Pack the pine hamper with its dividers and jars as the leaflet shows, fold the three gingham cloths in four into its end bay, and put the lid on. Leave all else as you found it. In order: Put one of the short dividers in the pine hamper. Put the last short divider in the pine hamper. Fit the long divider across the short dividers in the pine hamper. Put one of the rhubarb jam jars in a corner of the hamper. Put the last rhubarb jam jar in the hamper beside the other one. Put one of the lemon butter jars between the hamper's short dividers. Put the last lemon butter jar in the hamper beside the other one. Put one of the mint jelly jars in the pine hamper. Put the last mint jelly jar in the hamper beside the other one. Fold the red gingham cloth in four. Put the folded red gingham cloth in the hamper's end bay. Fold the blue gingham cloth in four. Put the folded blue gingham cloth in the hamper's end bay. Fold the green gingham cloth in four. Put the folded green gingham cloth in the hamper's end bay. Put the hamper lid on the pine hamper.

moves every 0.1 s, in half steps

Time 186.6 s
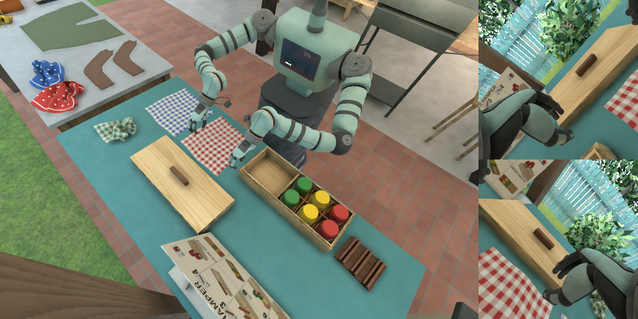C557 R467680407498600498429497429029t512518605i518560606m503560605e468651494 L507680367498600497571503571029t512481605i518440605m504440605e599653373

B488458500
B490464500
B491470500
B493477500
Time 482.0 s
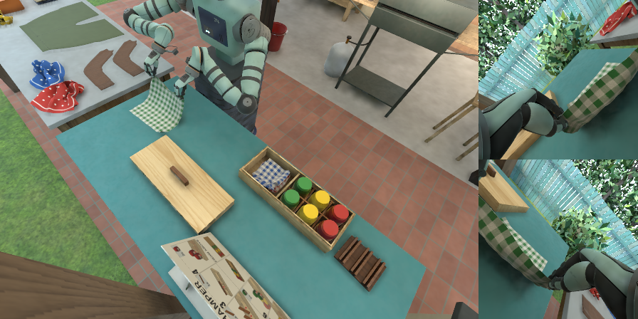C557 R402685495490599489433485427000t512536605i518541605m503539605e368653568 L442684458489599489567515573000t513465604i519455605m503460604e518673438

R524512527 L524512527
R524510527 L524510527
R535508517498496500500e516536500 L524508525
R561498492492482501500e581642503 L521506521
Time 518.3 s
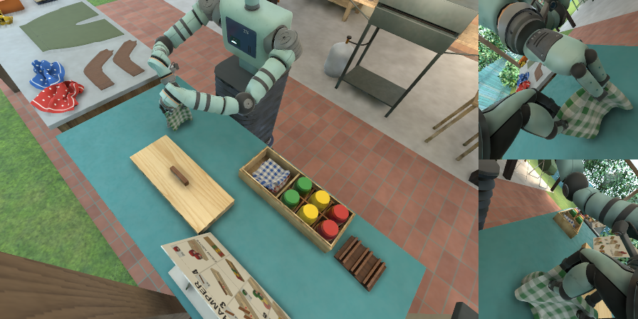C557 R444688447500600500572500431000t512534603i517546604m504546604e417665528 L431688433501600500572500431001t513465603i518453604m503451604e518662426

B487567500
B486568500
B486569500
B486570500
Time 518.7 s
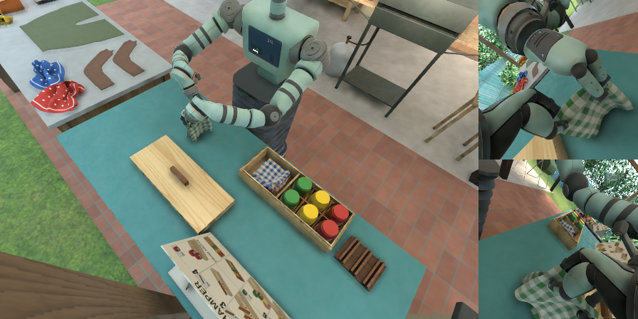C557 R473688429500600500572500431000t512534603i517546604m504546604e443665512 L460688415501600500572500431001t513465603i518453604m503451604e544662410

B486570500
B486569500
B486567500
B487564500
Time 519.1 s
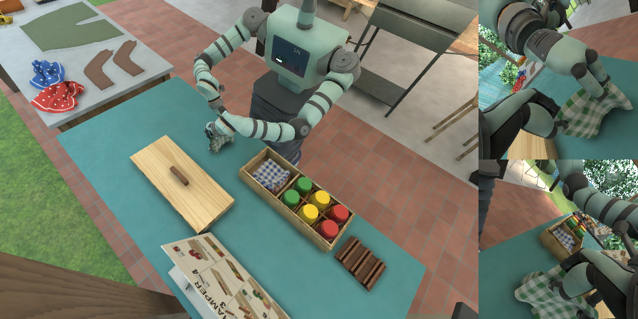C557 R500688413500600500572500431000t512534603i517546604m504546604e469665496 L486688398500600500572500430001t513465603i518453604m503451604e570662394

B488561500
B488558500
B489554500
B491548500
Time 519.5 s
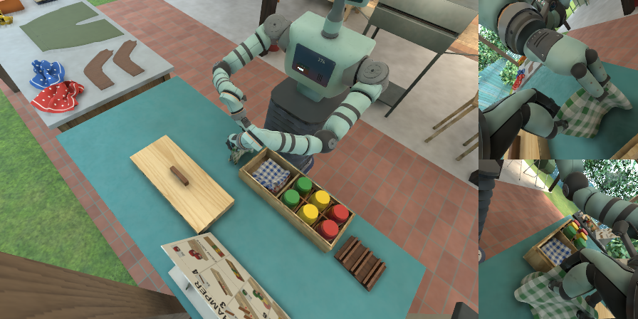C557 R522688399500600500572500431000t512534603i517546604m504546604e491665482 L509688385500600500572500430001t513465603i518453604m503451604e593662380

B492543500
B492537500
B493530500
B495524500
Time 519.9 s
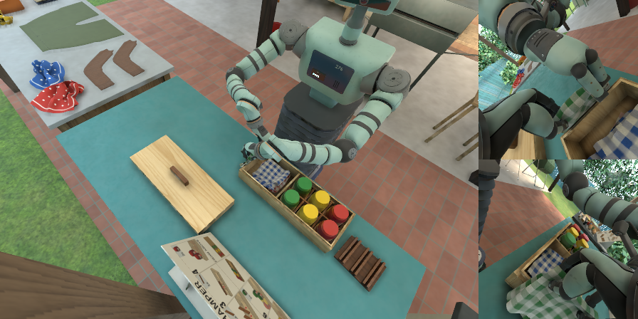C557 R537688390500600500572500431000t512534603i517546604m504546604e506665474 L523688376500600500572500431001t513465603i518453604m503451604e607662371

B497517500
B498510500
hold
hold
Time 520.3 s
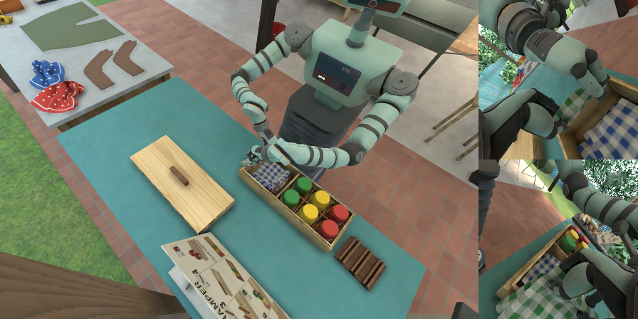C557 R541688388500600500572500431000t512534603i517546604m504546604e510665471 L528689373500600500572500431001t513465603i518453604m503451604e611662368

hold
hold
hold
hold
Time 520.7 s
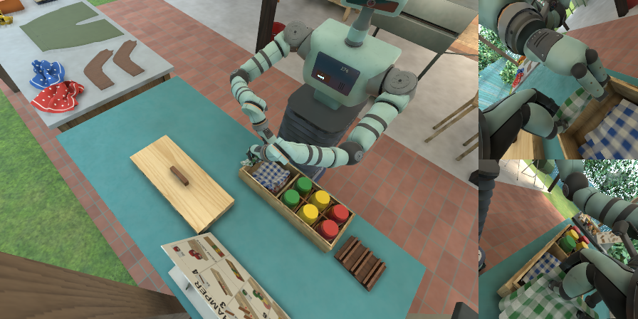C557 R541688388500600500572500431000t512534603i517546604m504546604e510665471 L527688374501600500572500431001t513465603i518453604m503451604e611662368

hold
hold
hold
hold
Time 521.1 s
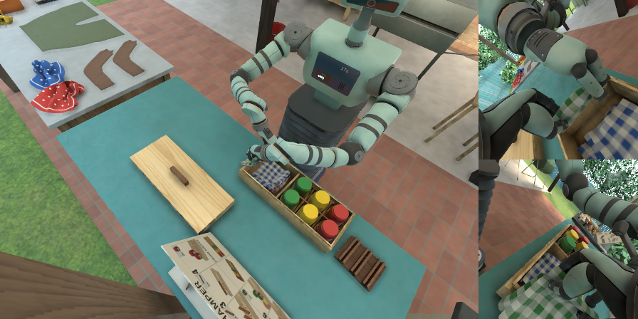C557 R541688388500600500572500431000t512534603i517546604m504546604e510665471 L527688373501600500572500430001t513465603i518453604m503451604e611662368

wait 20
R504498499 L504498499
R507500495 L507500495
R511502488 L511502488
R514504484 L514502484
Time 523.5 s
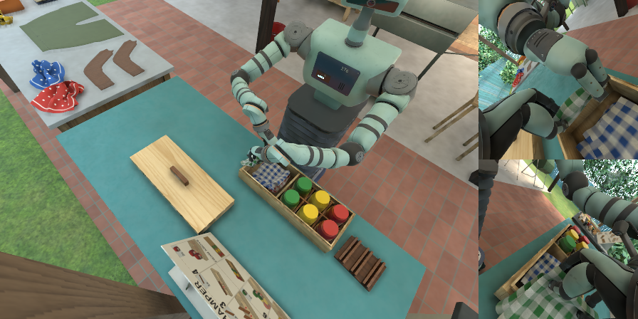C557 R542689387500600500572500431000t512534603i517546604m504546604e511665469 L528689372501600500572500431001t513465603i518453604m503451604e612662368

R520506481 L518504481
R519506479 L521506479
R521506477 L521506477
R521508477 L519506479
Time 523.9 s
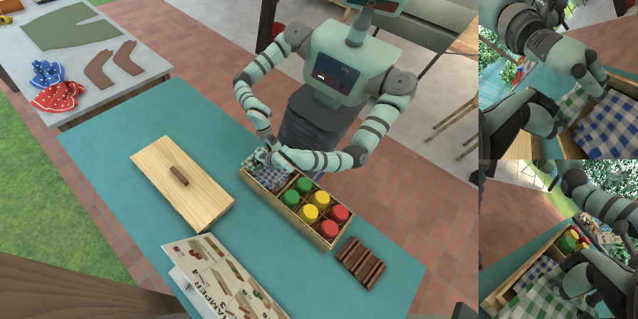C557 R546691382500600501572500431000t512534603i517546604m504546604e514666465 L532691367500600500572500430001t514465603i518453604m503451604e616663366

R519510479498500500500 L520510481
R520512483 L520512481
R520516483 L520514483
R518518483 L518518485
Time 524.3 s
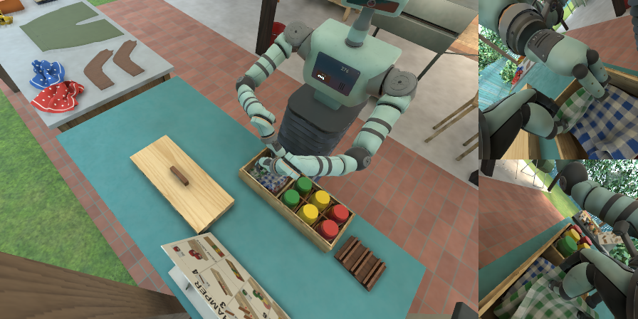C557 R550694377500600500572500431000t512534603i517546604m504546604e518667461 L536694363500600500572500430001t514465603i518453604m503451604e619665365

R518518485 L516518486
R518518487 L516518486
R516522488 L516520488
R515522490 L517520490
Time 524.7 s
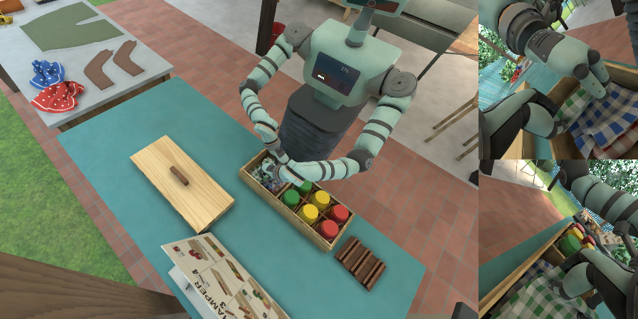C557 R553699374500600500572500431000t512534603i517546604m504546604e522669458 L539699359500600500572500430001t514465603i518453604m503451604e622667365

R513520490 L515520490
R511516492 L511518492
R507510495 L507510495
R506504497 L506504499
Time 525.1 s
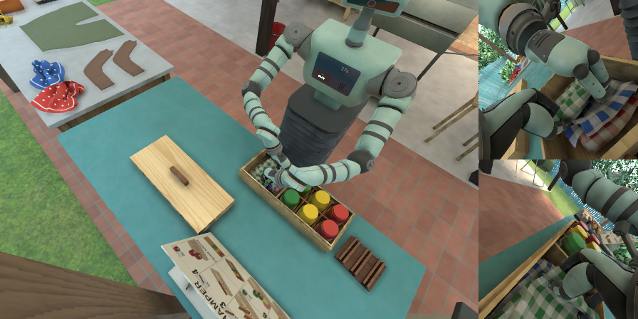C557 R555703372500600500572500431000t512534603i517546604m504546604e524670457 L542703357500600500572500431001t514465603i518453604m503451604e624669365

R504500499 L504500501
hold
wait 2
Rt501504499i500498499m500501500 Lt500495498i500502499m501500500
Rt501495501i500505501m500507501 Lt500505501i500495501m500495501
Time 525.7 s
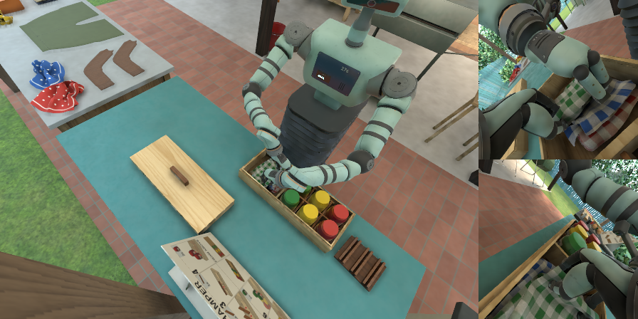C557 R556704371500600500572500431000t512534603i517546604m504547604e525671456 L542704357500600500572500431001t513465603i518452604m504451604e624669365

Rt500486502i501513501m500513501 Lt499515502i500488501m500489501
Rt500483502i501514501m500513501 Lt499517502i500487501m500489501
hold
Rt500494500
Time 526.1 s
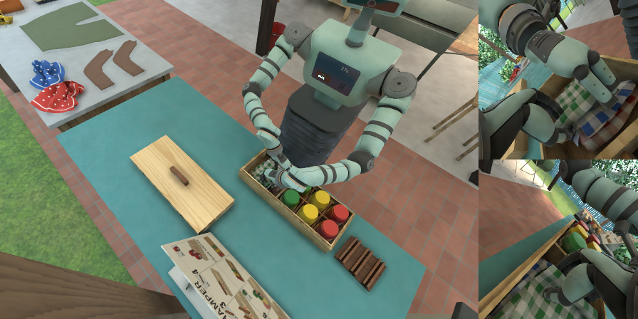C557 R556704371500600500572500431030t513518605i518560605m504561605e525671456 L542704357500600500572500430029t512481605i518440605m504439605e624669365

Ri500502500
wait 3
R502496502 L502496502
L502496500
R502496500 L504496499500498502500
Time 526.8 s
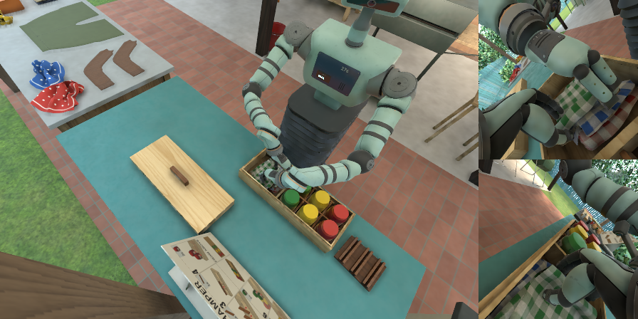C557 R556704371500600500572500431031t513518604i518561605m504561605e525671456 L542704357500600500572500431031t512482605i518439605m504439605e624669365

R504494499 L504494499
L504494499
R504492499t500499500m500501500 L504492499t500499500i500501500m500501500
R504488499t500496500i500504500m500504500 L504490499t500504500i500496500m500496500
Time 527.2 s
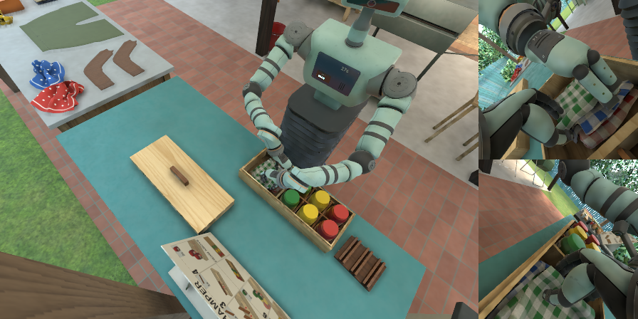C557 R557703371500600500572500431032t513517604i518562605m504562605e525670456 L543703356500600500573500431031t512482605i518439605m504439605e625669364

R504484499 L504484499
R502480500 L504478499
R502474502t500498500 L502472500
R502470502 L502470500
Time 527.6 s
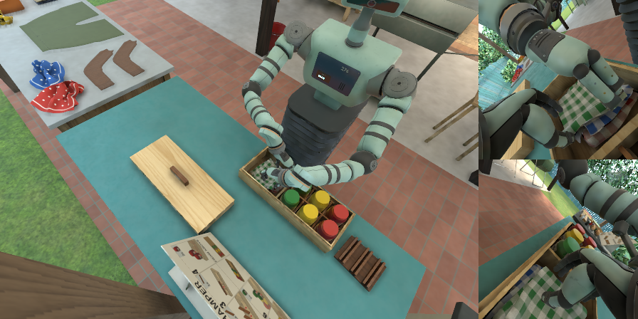C557 R557699370500600500572500431039t513514604i518565605m504565605e524668455 L543699356500600500572500431039t512486605i518435605m504435605e625668363

R502468500 L502468500
R502464502 L502464502
R500460502m500501500 L503460504i500501500m500501500
R499460504t500494500i500506500m500506500 L501460504t500505500i500495500m500495500
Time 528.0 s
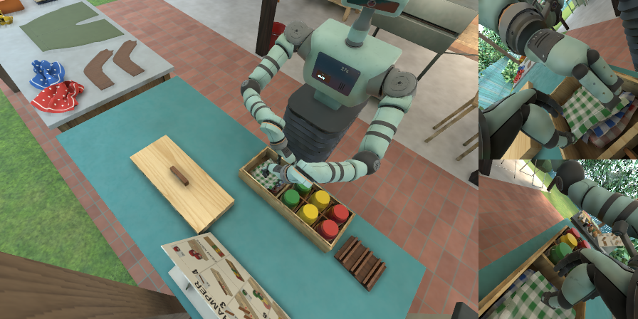C557 R557691370500600500572500431040t512513604i518565605m504566605e522665453 L544691356500600500573500431039t512486605i518435605m504435605e626665361

R499462506t500493500i500507500m500507500e495488495 L497460505t500507500i500493500m500493500
R499466504 L497468505
R499476504 L499476504
R499486504 L501484504
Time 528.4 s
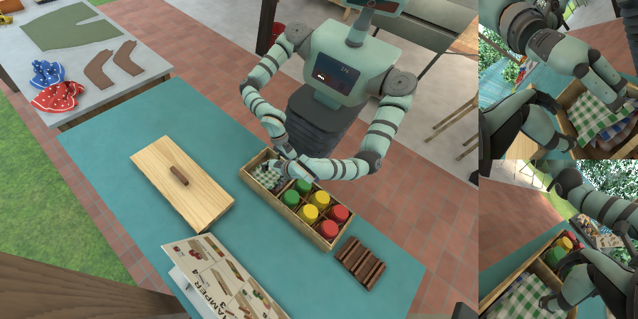C557 R557686371500600500572500431053t512507604i518572605m504572605e521662453 L543685356500600500573500431052t512493605i518428605m504428605e625661359

hold
hold
hold
B504503500
B516507500
